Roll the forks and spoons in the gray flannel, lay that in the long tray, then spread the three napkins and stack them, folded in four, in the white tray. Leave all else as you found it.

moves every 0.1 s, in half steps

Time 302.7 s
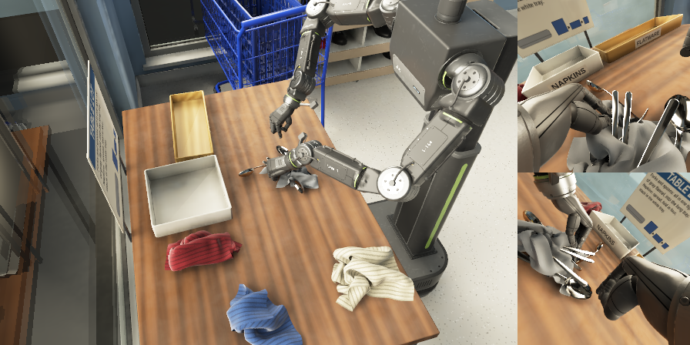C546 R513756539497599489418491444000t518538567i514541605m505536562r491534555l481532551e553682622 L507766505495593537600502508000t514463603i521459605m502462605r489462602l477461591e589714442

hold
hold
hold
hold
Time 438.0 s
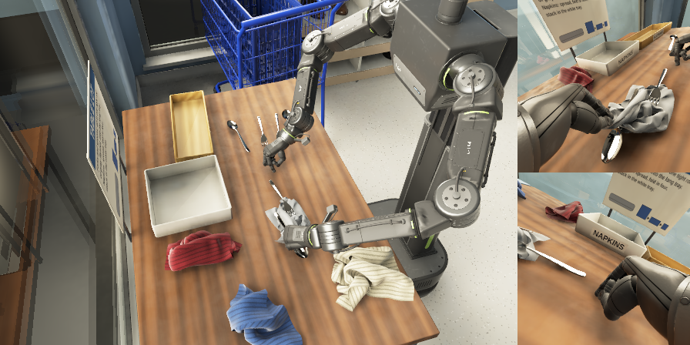C546 R505769508494594467404486475000t518537567i515535603m505536562r491534555l481532551e549702596 L520754429506591542598502482000t513463603i519459605m504461606r489462602l477461591e608687404

L501498498
L500498500
hold
hold
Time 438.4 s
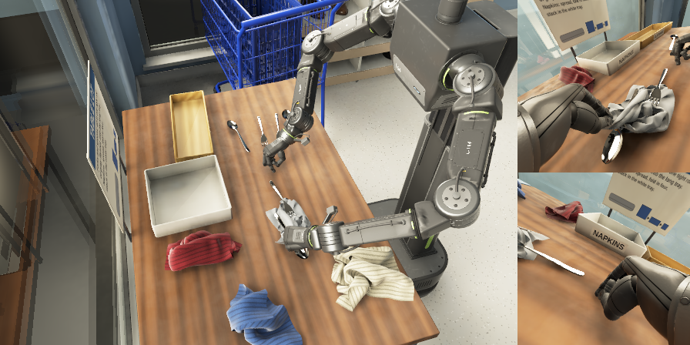C546 R505769508494594467404486475000t518537567i515535602m505536562r491534555l481532551e549702596 L520754428506591542598502482000t513463603i518458605m504461606r489462602l477461591e608687404

R504504499i500498499
R504498499
R505488497
R506476496i500497499
R504468489501500503500i500501501
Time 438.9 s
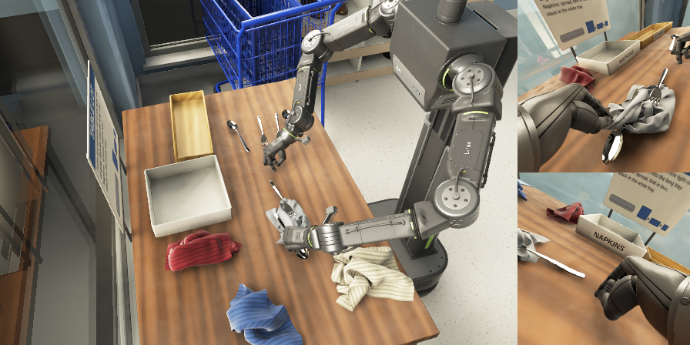C546 R505767507495594467404486475000t518537567i516533601m505536562r491534555l481532551e548702596 L520754428506591542598502482000t513463603i518458605m504461606r489462602l477461591e608687404

R502470482504498501500i499504502
R500478468509498503500i499505502
R497486457513498504500e477490448
R493492449517498506500i499503501
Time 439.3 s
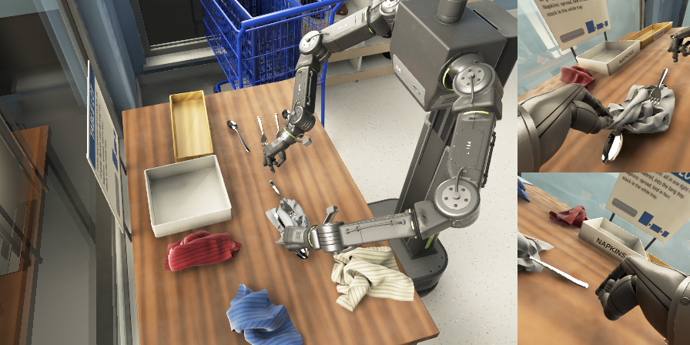C546 R505764502493596472405486474000t518537567i515538604m505536562r491534555l481532551e546701592 L520754428506591542598502482000t513463603i518458605m504461606r489462602l477461591e608687404

R495496446517496506500i500501501
R495500450517496506500
R497502459513498504500i500501500
R498508474509500503500
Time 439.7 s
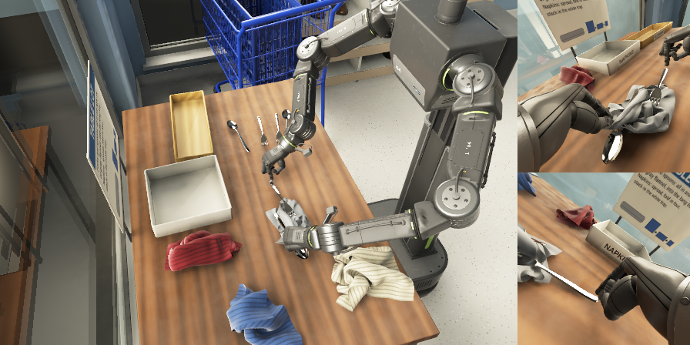C546 R503764494491598481406486471000t518537567i515539604m505536562r491534555l481532551e543700582 L520754428506591542598502482000t513463603i518458605m504461606r489462602l477461591e608687404

R500514487506500502500
R501520496
R502522501
R502520501
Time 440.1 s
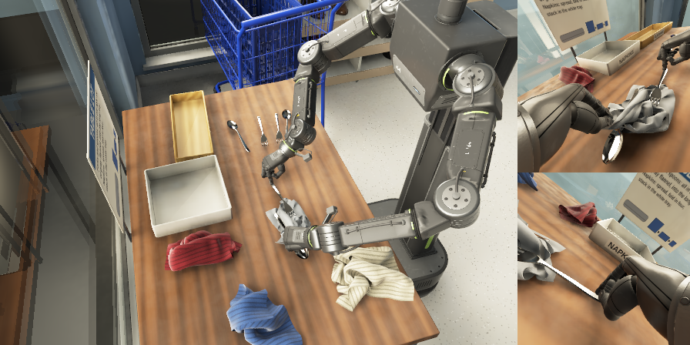C546 R503767493491598483406486470000t518537567i515538604m505536562r491534555l481532551e544701578 L520754428506591542598502482000t513463603i518458605m504461606r489462602l477461591e608687404

R501518503
R501514503
R501512503
Ri500502501
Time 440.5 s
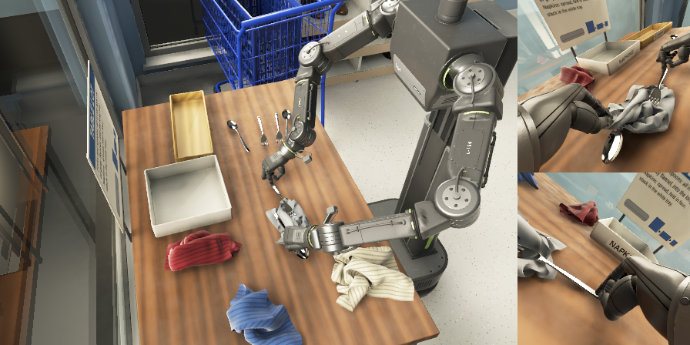C546 R503769493490598482406485470000t518537567i515538604m505536562r491534555l481532551e545702577 L520754428506591542598502482000t513463603i518458605m504461606r489462602l477461591e608687404

hold
hold
Ri499503501 L501498498
R503510505i499504501 L500494494
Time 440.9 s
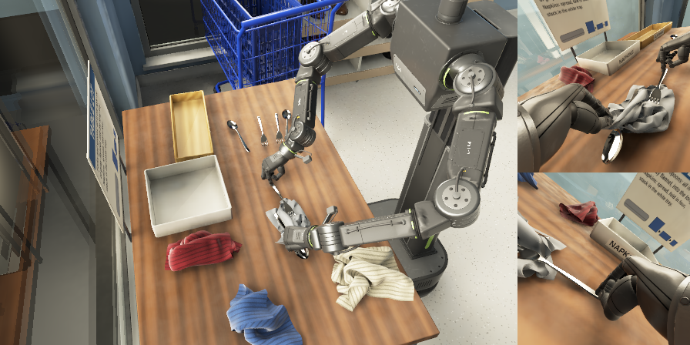C546 R503769493490598482406485470000t518537567i515538604m505536562r491534555l481532551e545702577 L520754428506591542598502482000t513463603i518458605m504461606r489462602l477461591e608687404

R502510507 L502490488
R499510508i499504501 L502488482
R499510510 L501486477
R498510512 L501484477
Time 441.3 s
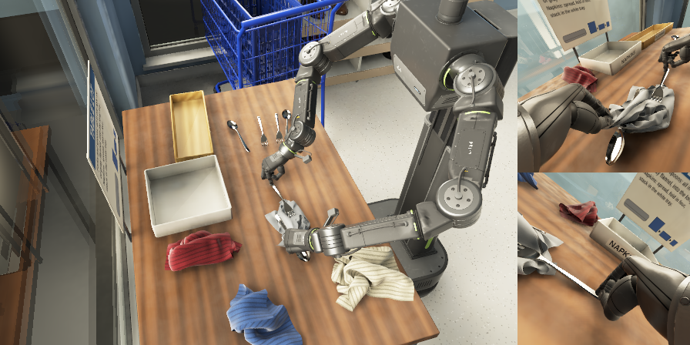C546 R503769493490598482406485470000t518537567i515538604m505536562r491534555l481532551e545702578 L520753424506591542598502482000t513463603i518458605m504461606r489462602l477461591e609686403

R497510516 L501484479
R495510522 L500484481
R491508527i499505502e496494513 L501486485
R490508530i499506502 L501488490
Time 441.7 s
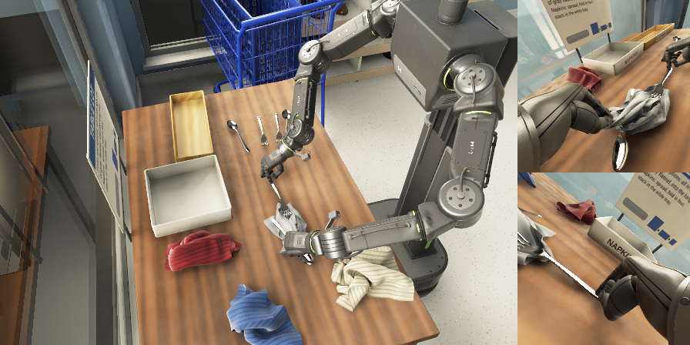C546 R502769495490598482406485470000t518537567i515537604m505536562r491534555l481532551e544702579 L520750421506591542598502482000t513463603i518458605m504461606r489462602l477461591e609685403

R489508534 L501490492
R486508535i498507502 L500490494
R487508534i498508502 L500492494
R487508534 L501492496
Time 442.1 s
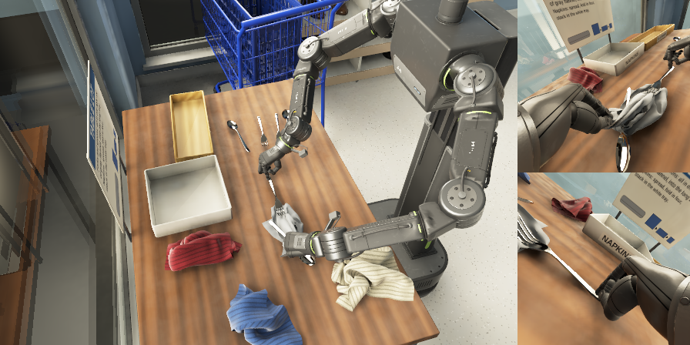C546 R500769500490598482406485470000t518537567i515538604m505536562r491534555l481532551e544701583 L520749419506591542598502482000t513463603i518458605m504461606r489462602l477461591e609685403

R489508528 L501494496
R493508523i498508502 L501494498
hold
Ri498509502
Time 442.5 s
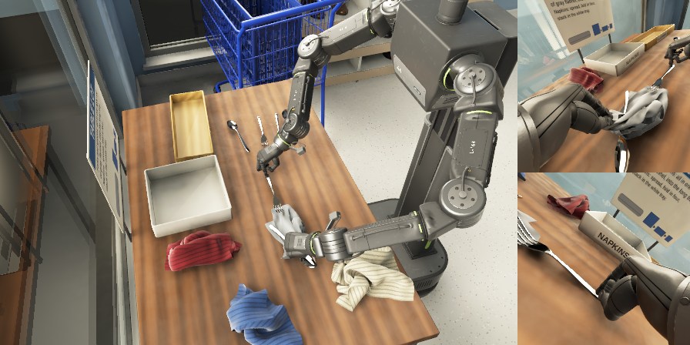C546 R499769503490598482406485470000t518537567i515539604m505536562r491534555l481532551e544700585 L520748419506591542598502482000t513463603i518458605m504461606r489462602l477461591e609684402

R500508506
Ri498509502
Ri498510502
hold
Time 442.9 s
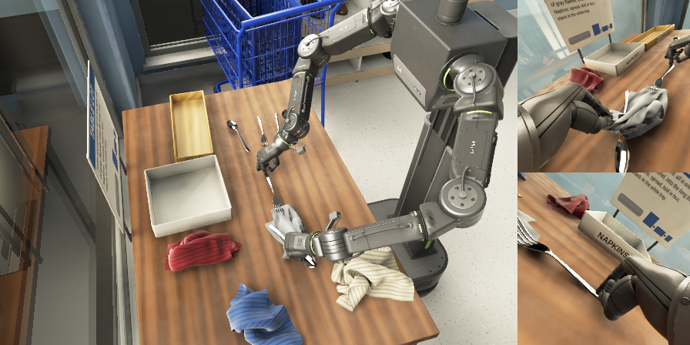C546 R499769503490598482406485470000t518537567i515540604m505536562r491534555l481532551e544700586 L520748419506591542598502482000t513463603i518458605m504461606r489462602l477461591e609684402

hold
Ri498510502
L501498504
hold
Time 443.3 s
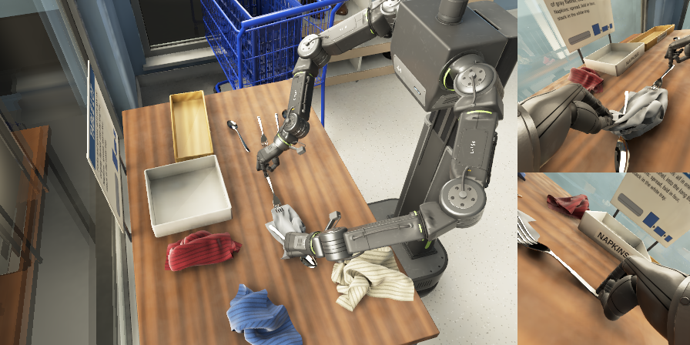C546 R499769503490598482406485470000t518537567i514540605m505536562r491534555l481532551e544700586 L520748419506591542598502482000t513463603i518458605m504461606r489462602l477461591e609684402

Ri498510502
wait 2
Ri498506501
hold
R500506506i499505501
